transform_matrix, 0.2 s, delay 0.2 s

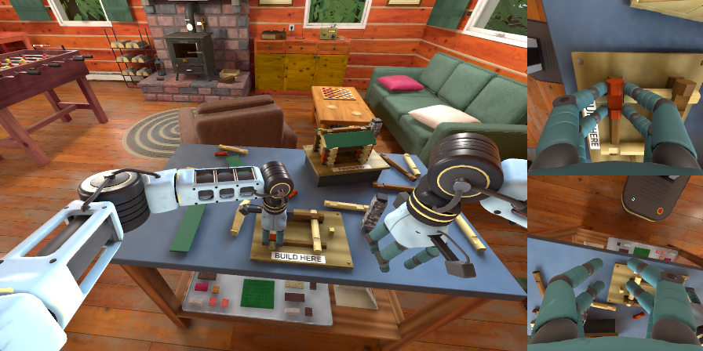R 397 -175 190, 1 -1 -100, -34 94 -1, 32, tips 19 -24 131, 19 24 131, -19 24 131, -19 -24 131. L 484 74 37, 0 0 -100, 99 14 0, 17, tips 19 17 130, 19 -17 131, -19 -17 131, -19 17 131. Base. Head 13 40. Camera 136 19 573, 74 18 -65, 23 -97 0
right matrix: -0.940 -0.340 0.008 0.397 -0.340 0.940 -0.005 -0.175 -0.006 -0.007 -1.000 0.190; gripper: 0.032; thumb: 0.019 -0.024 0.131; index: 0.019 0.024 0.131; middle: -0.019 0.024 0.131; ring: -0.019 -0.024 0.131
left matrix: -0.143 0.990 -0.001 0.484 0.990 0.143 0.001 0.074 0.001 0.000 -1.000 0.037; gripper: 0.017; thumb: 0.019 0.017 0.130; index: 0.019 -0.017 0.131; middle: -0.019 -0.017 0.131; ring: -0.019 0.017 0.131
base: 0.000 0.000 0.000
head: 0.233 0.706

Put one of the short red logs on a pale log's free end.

right matrix: -0.940 -0.340 0.008 0.397 -0.340 0.940 -0.006 -0.175 -0.006 -0.008 -1.000 0.190; middle: -0.019 0.023 0.131
left matrix: -0.143 0.990 -0.001 0.484 0.990 0.143 0.002 0.075 0.002 0.000 -1.000 0.039; gripper: 0.028; thumb: 0.019 0.021 0.131; index: 0.019 -0.023 0.131; middle: -0.019 -0.022 0.131; ring: -0.019 0.021 0.131
